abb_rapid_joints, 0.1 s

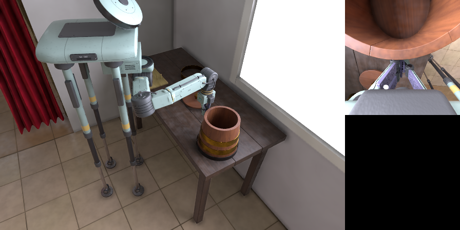R joints 94 103 -76 122 108 -95 88, 563 -205 163, 0 -2 -100, -85 -53 1, 0. Torso joints 601. Base. Camera 293 -1200 1103, 7 72 -69, 100 -8 1
MoveAbsJ [94.1,103.5,-76.5,121.7,107.6,-94.6,87.5], vmax, fine, tool0;
g_MoveTo 0.0;
Set_torso [601.5];
Set_base [0.0,0.0,0.0];

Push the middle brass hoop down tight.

MoveAbsJ [94.0,103.0,-77.2,122.0,106.8,-94.2,87.7], vmax, fine, tool0;
